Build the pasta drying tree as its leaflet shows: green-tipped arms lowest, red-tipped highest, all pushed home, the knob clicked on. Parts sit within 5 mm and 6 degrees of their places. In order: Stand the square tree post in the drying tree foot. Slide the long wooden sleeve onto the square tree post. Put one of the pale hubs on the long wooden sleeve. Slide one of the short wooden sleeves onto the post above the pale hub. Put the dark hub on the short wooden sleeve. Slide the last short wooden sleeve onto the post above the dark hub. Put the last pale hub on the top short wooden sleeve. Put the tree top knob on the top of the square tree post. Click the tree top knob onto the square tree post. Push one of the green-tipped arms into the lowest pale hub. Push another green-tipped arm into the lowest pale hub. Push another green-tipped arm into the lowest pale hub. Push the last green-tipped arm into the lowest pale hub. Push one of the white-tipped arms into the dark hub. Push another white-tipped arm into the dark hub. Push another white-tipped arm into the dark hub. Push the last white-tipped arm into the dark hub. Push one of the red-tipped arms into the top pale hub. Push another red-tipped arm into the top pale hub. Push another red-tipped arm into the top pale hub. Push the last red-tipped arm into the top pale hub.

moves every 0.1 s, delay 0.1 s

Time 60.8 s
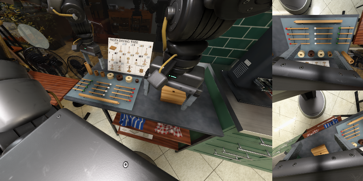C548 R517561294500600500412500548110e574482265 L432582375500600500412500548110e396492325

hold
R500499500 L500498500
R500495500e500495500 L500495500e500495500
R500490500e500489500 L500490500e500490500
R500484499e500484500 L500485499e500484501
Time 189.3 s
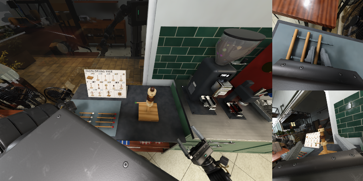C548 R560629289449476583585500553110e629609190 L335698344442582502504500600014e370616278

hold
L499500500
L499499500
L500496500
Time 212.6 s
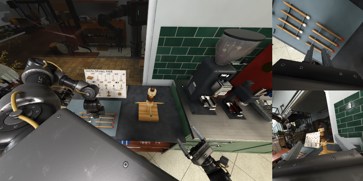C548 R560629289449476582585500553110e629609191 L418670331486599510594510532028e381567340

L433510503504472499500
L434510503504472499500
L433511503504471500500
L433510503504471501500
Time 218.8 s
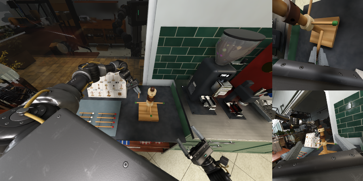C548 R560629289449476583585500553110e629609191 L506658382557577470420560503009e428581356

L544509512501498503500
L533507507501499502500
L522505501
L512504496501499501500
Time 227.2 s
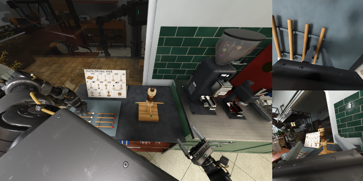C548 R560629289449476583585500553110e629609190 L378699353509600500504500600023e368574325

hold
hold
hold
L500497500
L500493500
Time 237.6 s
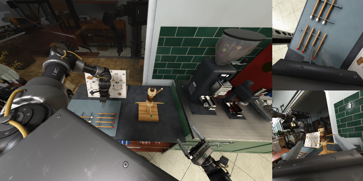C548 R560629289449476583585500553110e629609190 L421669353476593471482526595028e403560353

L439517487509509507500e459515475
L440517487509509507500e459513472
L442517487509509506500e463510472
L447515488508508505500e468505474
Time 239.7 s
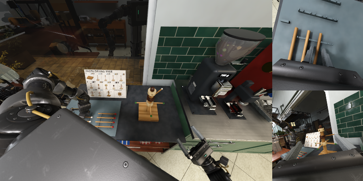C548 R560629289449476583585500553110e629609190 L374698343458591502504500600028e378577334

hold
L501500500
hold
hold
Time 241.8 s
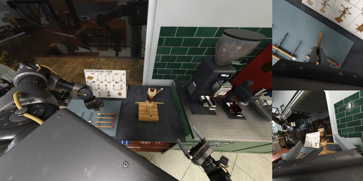C548 R560629289449476583585500553110e629609190 L414674357486591540598506521009e375568334

L540485511500536500500e497493498
L540485511500537501500
L540485511500536501500
L542485511500536500500
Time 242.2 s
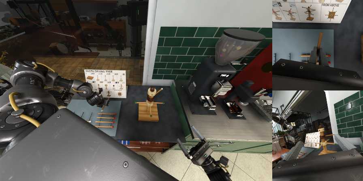C548 R560629289449476583585500553110e629609190 L431668362506590542595508470009e374565334

L543485511500536499500
L543485510500536499500
L545485511499536499500
L546486510499536499500e522493519
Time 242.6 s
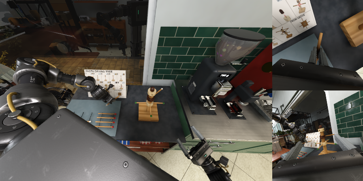C548 R560629289449476583585500553110e629609190 L449662366527590533567507426009e377564337

L546486510499536499500
L546485510499536500500
L545485510498536500500
L544486510498536500500
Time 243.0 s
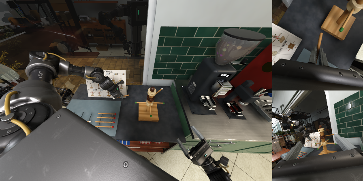C548 R560629289449476583585500553110e629609190 L468656370540591514521505402009e387560345

L544486509498536500500
L544485509498536500500e554486523
L541486509498534501500e559486521
L540486509499533501500e563485518
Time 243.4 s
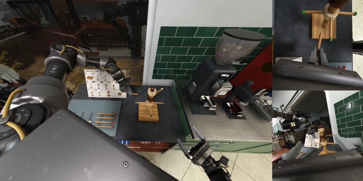C548 R560629289449476583585500553110e629609190 L484651374542591492476503403009e407556355

L536488507499530501500
L532489506499526501500
L525492502500520501500
L519494499500514500500
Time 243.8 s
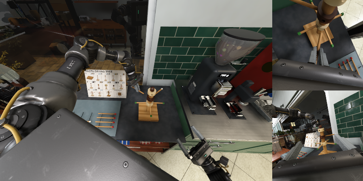C548 R560629289449476583585500553110e628609190 L501645377532591472434500425009e432551361

L513498496500507500500
L508499494
L505500495
L503500496
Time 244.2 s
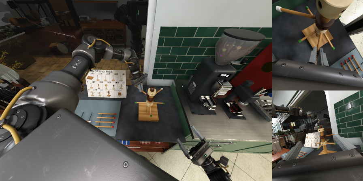C548 R560629289449476583585500553110e628609190 L506644376529591469427500432009e442550361

L502500497
L502500498500501500500
hold
L501500499
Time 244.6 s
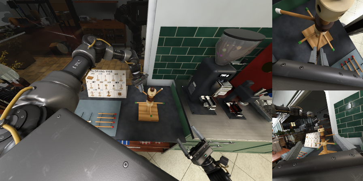C548 R560629289449476583585500553110e629609190 L507644375529591469427500432009e442550361

hold
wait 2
L500500499
L501500497500499500500
L503500496
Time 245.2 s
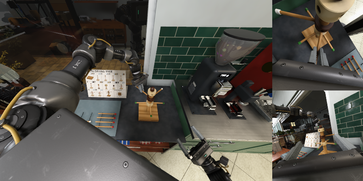C548 R560629289449476583585500553110e629609190 L507644374529591469426500432009e443550361

L504500495
L505500494
L505500493
L507500493
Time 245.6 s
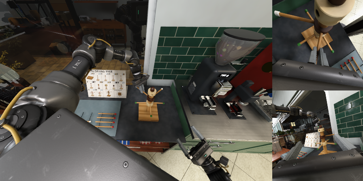C548 R560629289449476583585500553110e629609190 L509644373529591470427500432009e443550361

L508500492
L506500493
L504500495
hold
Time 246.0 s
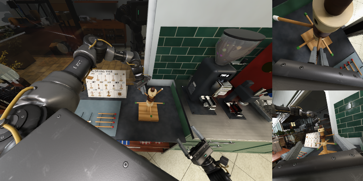C548 R560629289449476583585500553110e629609190 L512645369529591470427500432009e444550361

L501500498
hold
hold
hold
L500500500500500500519
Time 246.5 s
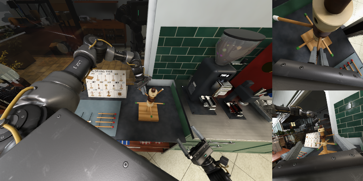C548 R560629289449476583585500553110e629609190 L512644369529591469427500432009e444550361

hold
hold
hold
L499498501
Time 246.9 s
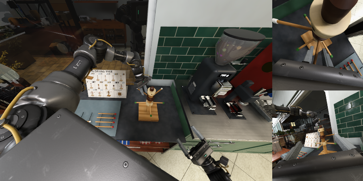C548 R560629289449476583585500553110e629609190 L512644369529591469427500432028e444551361

L498494502
L495488504500499500500
L492483505499497500500
L487481505498492501500
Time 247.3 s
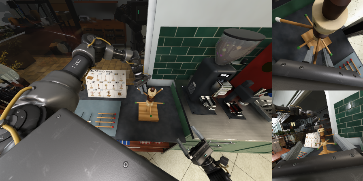C548 R560629289449476583585500553110e628609190 L511641370529591470428500431028e442549361

L482483504496486502500
L477488502493479502500
L474494500491473502500
L471499498489469501500
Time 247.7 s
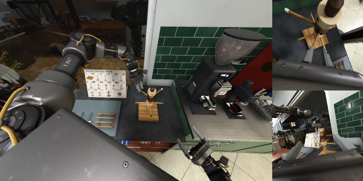C548 R560629289449476582585500553110e628609190 L503635371534589471446493416028e432546361

L471501497489468500500
L470503496490467499500
L469504496492466499500
L467507495494466500500
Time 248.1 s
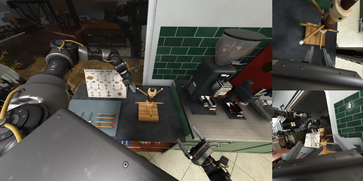C548 R560629289449476582585500553110e629609190 L492636370545586475484480403028e411552357

L464511493497466501500
L460515490499466503500e452507473
L458518489500467504500e459503474
L456519489500467505500e466505475
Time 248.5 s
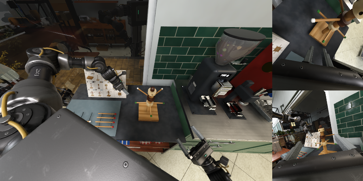C548 R560629289449476582585500553110e629609190 L475641367551586499538476411028e389556347

L455519488500466506500
L454519488499465506500
L454520487498466506500
L454520487497466506500
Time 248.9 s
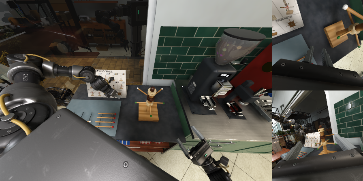C548 R560629289449476582585500553110e629609190 L456649362538590521578480441028e376558336

L454519486497466505500
L453520485496466505500
L453520485495465505500
L454519485495465504500
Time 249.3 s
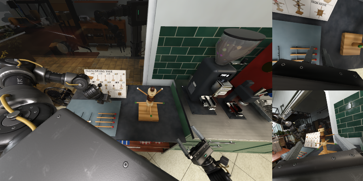C548 R560629289449476582585500553110e629609190 L436657356519593530598485486028e369560330

L454519484495466503500
L454519483494466502500
L454519483494465501500
L455519483494465501500
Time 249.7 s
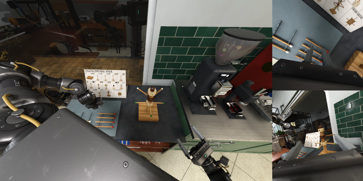C548 R560629289449476583585500553110e629609190 L419664350502596528595489530028e365561325

L456519482494466500500
L456519482494465499500
L456519482494465499500
L457518482494466498500
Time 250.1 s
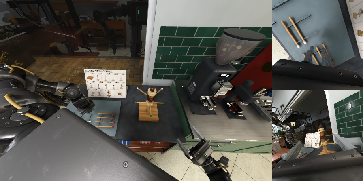C548 R560629289449476583585500553110e629609190 L398673342490598516562494578028e362561321

L460517483495468497500
L464517485496471497500
L469517487497474497500
L476516490498480498500
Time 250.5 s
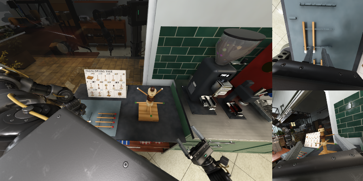C548 R560629289449476583585500553110e629609190 L382681336489599504522498598028e359559316

L484515493498487498500
L491513496499493499500
L496510498
L500506499500499500500
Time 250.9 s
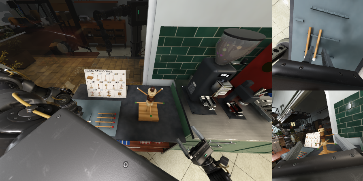C548 R560629289449476583585500553110e629609190 L376687333491600500504500600028e359561316

hold
L500500500
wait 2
L500506500
L500513500
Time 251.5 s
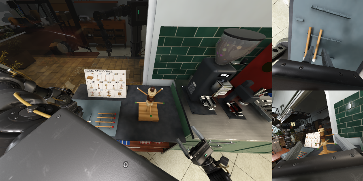C548 R560629289449476583585500553110e629609190 L376688333491600500504500600028e360562317

L501520500
L501524500
L501521500
L500514500500500500472
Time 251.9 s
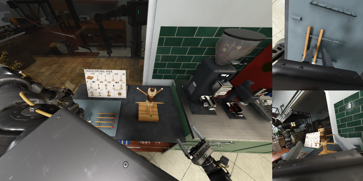C548 R560629289449476583585500553110e629609190 L376696333491600500504500600028e363567321

L500506500
hold
hold
hold
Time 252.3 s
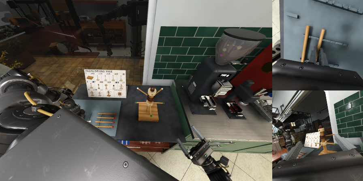C548 R560629289449476583585500553110e629609190 L376699333491600500504500600009e365570323

hold
L500499500
L500495500
L501490500
L507484499500501500500
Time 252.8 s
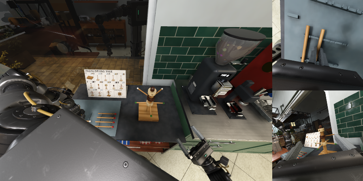C548 R560629289449476583585500553110e629609190 L376698333491600500504500600009e365569323

L516480499500502500500
L529477499500504500500
L542478498500505500500
L554480499500506500500
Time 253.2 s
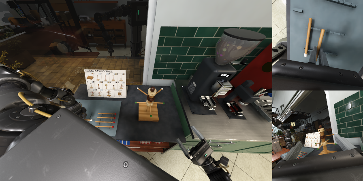C548 R560629289449476582585500553110e629609190 L385690333491600501508500600009e363565321

L561482499500507500500
L565483498500508500500
L565484497500508500500e535514534
L565484498500508500500e544514539
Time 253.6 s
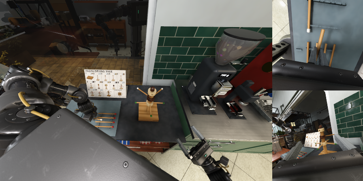C548 R560629289449476583585500553110e629609190 L410682332492600502518499598009e369568328

L564484498500508500500e550513540
L564484497499508500500
L565484497499508500500
L565484498500508501500
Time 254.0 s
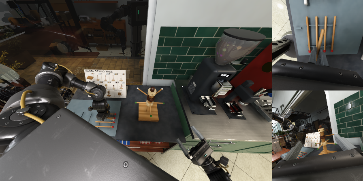C548 R560629289449476583585500553110e629609190 L434676331492600503528499596009e389574344

L566484497500508501500e581498533
L566483497500508500500e583487528
L565483498500508500500e583478521
L564483498500508500500e579480511
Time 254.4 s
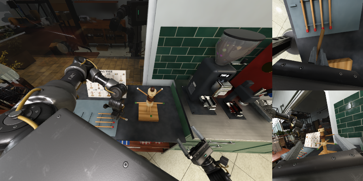C548 R560629289449476583585500553110e628609190 L464668329492600504540499591009e421573357

L564483497500508500500e575475505
L564483497500508500500e571476498
L564483498501508499500e564478493
L564484498502508498500e556485489
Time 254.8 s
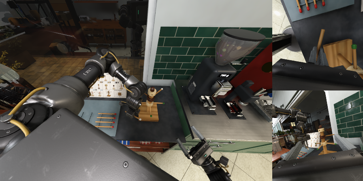C548 R560629289449476583585500553110e629609190 L488662329493600505550499587009e453564359

L564483500503508497500e551487486
L562483503508508494500e546485485
L561482507513509490500
L558482510518509485500
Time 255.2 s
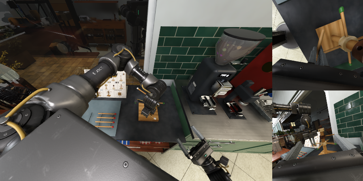C548 R560629289449476583585500553110e628609190 L517654329500599514560489579009e475557354

L553482512520509482500
L545484512519508482500
L537485512517507484500
L524489512513505488500
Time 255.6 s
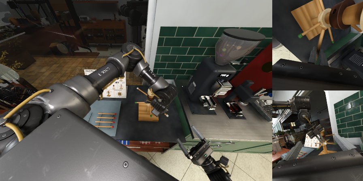C548 R560629289449476583585500553110e628609190 L538647334525589537563456564009e487554348

L513493511509504491500
L503496509
L497498507
L496499506500500499500
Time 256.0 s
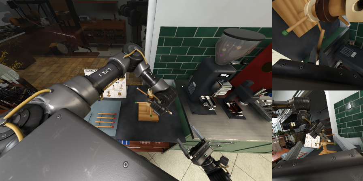C548 R560629289449476583585500553110e628609190 L544645338535582545560443556009e488554347

L496500504
L497501502
L498500502
hold
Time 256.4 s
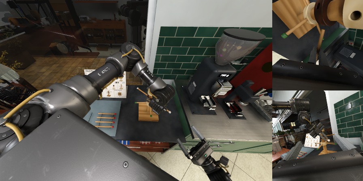C548 R560629289449476583585500553110e629609190 L542645339536582545560443556009e486554349

L499500501
hold
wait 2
L499500501
L498500502
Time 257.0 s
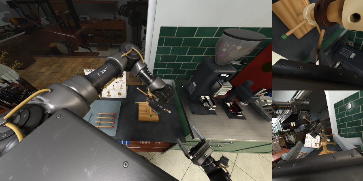C548 R560629289449476583585500553110e629609190 L542645339536582545560443556009e485554349

L496500504501500500500
L495501505
L495501506
L494501506e493497502
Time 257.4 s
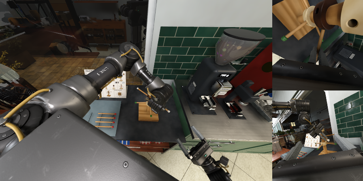C548 R560629289449476583585500553110e629609190 L541645341536581546560442556009e484554350

L493500507
L492499508
L493500507
L495500505
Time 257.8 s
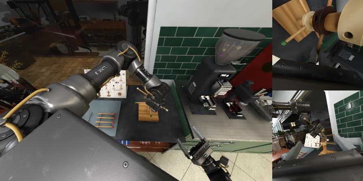C548 R560629289449476583585500553110e628609190 L538645344536581546560442556009e480553352

hold
L499500502
hold
hold
